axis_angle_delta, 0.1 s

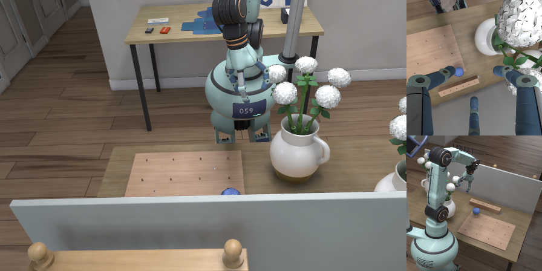R 362 -81 379, 9 21 -97, 79 58 20, 80, tips 0 -48 147, 42 24 147, -42 24 147. Base. Camera 1233 -304 930, -78 6 -63, 13 99 -6

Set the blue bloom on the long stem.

position: 2.2 -2.3 -4.4; rotation: -0.83 0.33 0.45 1.2; gripper: 8.1; thumb: 0.0 0.0 0.0; index: 0.0 0.0 0.0; middle: 0.0 0.0 0.0
base: 0.0 0.0 0.0
